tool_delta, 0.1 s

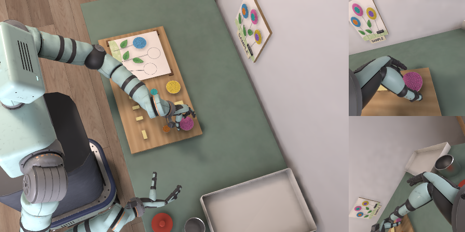R 92 1264 270, 41 -5 91, 85 38 -36, 81, tips 13 -10 103, 18 89 104, 3 90 105. L 179 1417 545, 32 89 -33, -72 0 -69, 49, tips 12 3 104, 13 -81 106, 5 -37 63. Base. Camera 1465, 9 92 37, 100 -9 0

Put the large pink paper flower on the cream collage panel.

R500500500500500500500 L499499500t500500500i500500500m500500500 B500500500
